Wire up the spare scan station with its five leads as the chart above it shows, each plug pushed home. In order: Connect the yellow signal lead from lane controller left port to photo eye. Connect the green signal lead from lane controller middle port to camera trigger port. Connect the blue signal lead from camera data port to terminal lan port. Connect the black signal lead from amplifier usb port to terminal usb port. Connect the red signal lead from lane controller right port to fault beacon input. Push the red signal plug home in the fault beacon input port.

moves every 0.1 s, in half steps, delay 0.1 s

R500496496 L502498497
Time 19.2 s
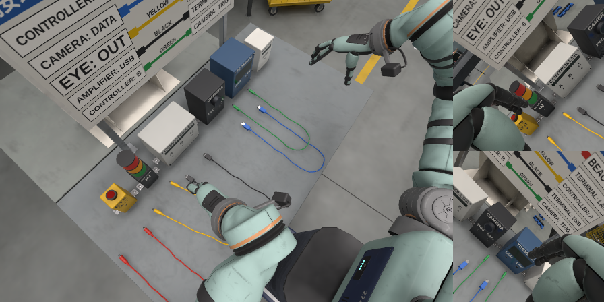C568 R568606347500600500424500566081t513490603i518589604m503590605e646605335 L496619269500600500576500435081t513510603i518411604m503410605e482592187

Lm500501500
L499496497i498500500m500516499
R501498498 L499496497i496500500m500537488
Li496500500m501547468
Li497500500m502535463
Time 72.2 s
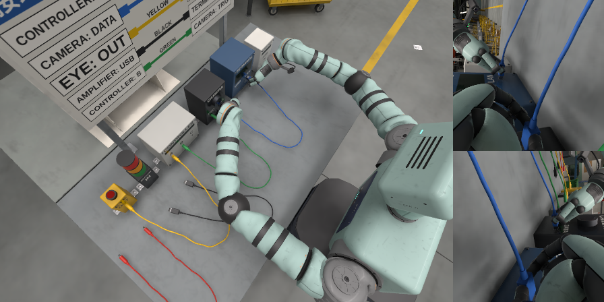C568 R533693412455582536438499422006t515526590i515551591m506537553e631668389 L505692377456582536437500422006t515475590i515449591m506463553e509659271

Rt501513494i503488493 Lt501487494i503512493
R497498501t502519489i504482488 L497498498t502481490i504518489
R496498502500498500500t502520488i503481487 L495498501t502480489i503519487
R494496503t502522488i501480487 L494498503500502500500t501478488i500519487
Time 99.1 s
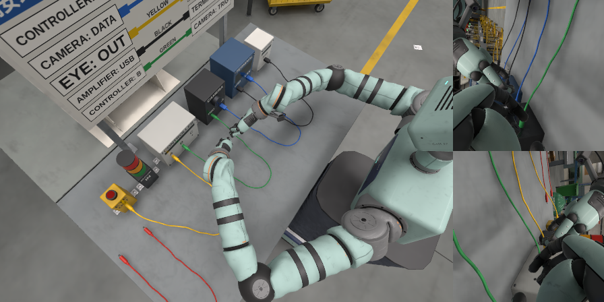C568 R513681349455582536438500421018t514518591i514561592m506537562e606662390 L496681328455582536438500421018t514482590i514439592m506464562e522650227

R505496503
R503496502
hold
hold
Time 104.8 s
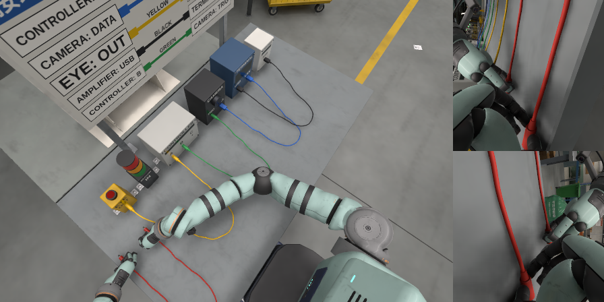C568 R437704259455582536438500422004t514527590i516549591m506537562e535674296 L421703238455582536438501422003t514473590i515451591m506464562e451662138

Rt500502499i500498499 Lt501500499i500501499
Rt501506497i501495497m500500497 Lt501496497i501504497m500500498
Rt501509496i501493496 Lt501493495i501507495m500500497
Rt501507497
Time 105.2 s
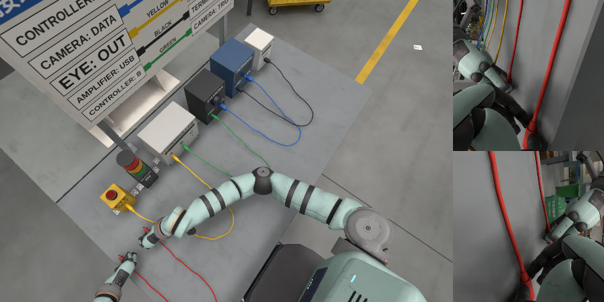C568 R437704259455582536438500422003t514527590i515548590m506537560e535674296 L420704238455582536438500422002t514473590i515452590m506464561e451662138

R503496502t501508497i501492497m500500497 L503498499t501492497i501508497m500500497
R503492502 L503494499
R502482501t501509496m500500497 L502482501m500500497
R503468499t501507497i501493497 L502468501t502491496i502509496
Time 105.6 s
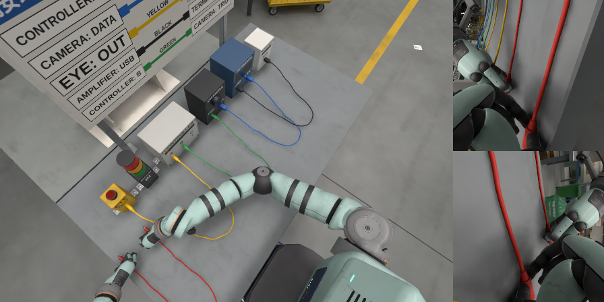C568 R437704259455582536438500422002t514527590i515548591m506537557e535674296 L420704238455582536438500422002t514472590i515452591m506464558e451662138

R504454500t501504498i501496498m500500498 L504454500t501494497i501506497m500500497
R506442501m500500498 L506442501t501496499i501504499
R512440512m500500498 L508440510m500499498
R520446528 L514446520
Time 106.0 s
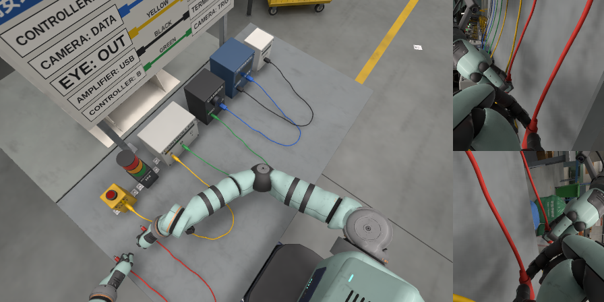C568 R438693260455582536438500422003t515527590i516548591m506537554e534667298 L421693238455582536438500422002t515473590i516452592m506464554e450656138

R533456550 L522456534i500504498
R547470570t501505498i501495498 L532470549e486490540
R555482584t501506498m500501499 L537480559
R558486590t501507497i501494497 L538484562
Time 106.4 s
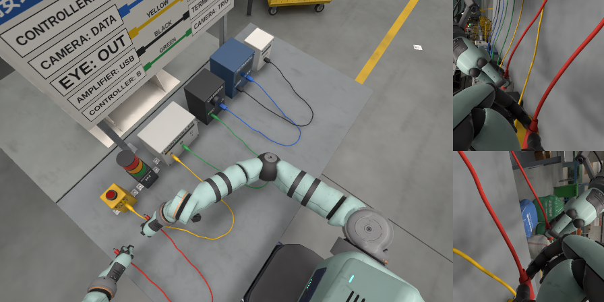C568 R446685272455582536438500422002t515527590i516548592m506537554e543665310 L426685247455582536438500422002t515473590i515453592m506463554e447653146

R560486591t501508497i501493496 L540486563
R561488589t501509496i501492495 L540486563
R561488589t501510496i501491495 L541486561
R560488591 L541488561
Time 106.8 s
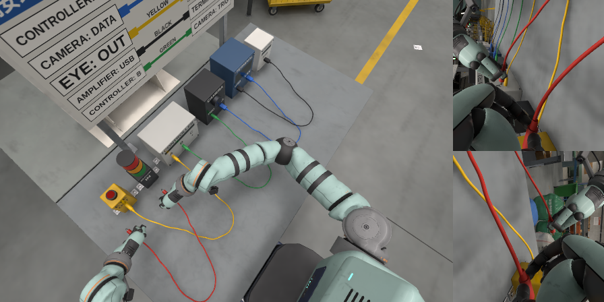C568 R458683292455582536438500422003t515528590i515548592m506538553e559665322 L434683261455582536438500422002t515473590i515453592m506463554e445654158

R560488591 L538488562
R560488591 L538488562
R560488591 L540486563i501504497
R560488591 L539486560t500494498i501505497
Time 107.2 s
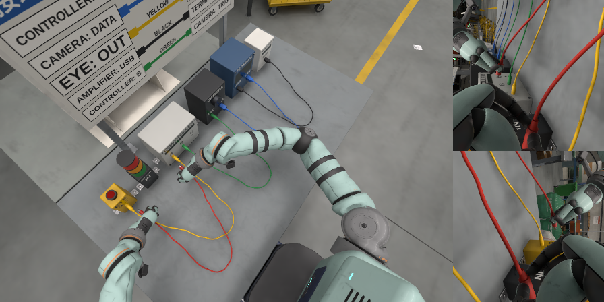C568 R472680312455582536438500422002t515528591i515548592m506538553e575663328 L442681275455582536438500422002t515473591i515453592m506463554e445653172

R556488586 L538486557t500493497i501506496
R551488579 L534488553i501507496m500499499
R542490562501500498500t501508496i502492496 L527490541t501492496i502508495
R529492541t500505497i501495497 L519492527t501491496
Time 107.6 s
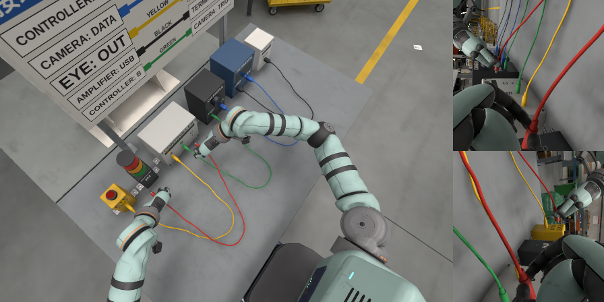C568 R482679329455582536438500422002t515528591i515548592m506538553e584662331 L449679287455582536438500422002t514473590i515453591m506463553e447653182

R516496521t500504498i501496498 L511494513t500494497i501506496
R506496506 L505496503t500496499i500504498
hold
R499496497
